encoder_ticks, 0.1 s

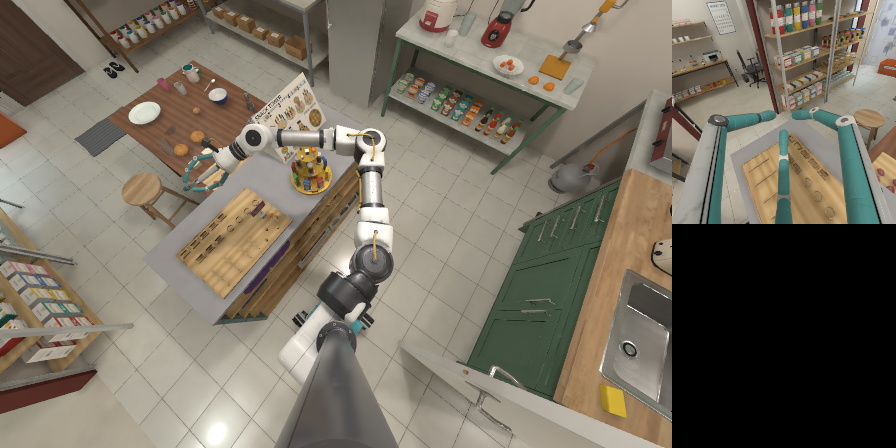R joints 94 57 -92 96 -42 33 -102, 648 -37 468, 41 84 -36, 60 -55 -58, 29, tips 0 -21 200, 18 10 200, -18 10 200. Torso joints 480. Base. Head -50 68. Camera 15 -53 1119, 24 -28 -93, -76 -65 0
3117,2695,998,3139,1571,2422,885,29,0,-21,200,18,10,200,-18,10,200,480,0,0,2048,1484,2821

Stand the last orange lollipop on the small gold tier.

3151,2639,1007,3069,1449,2640,970,29,0,-21,200,18,10,199,-19,10,200,480,0,0,2048,1485,2821
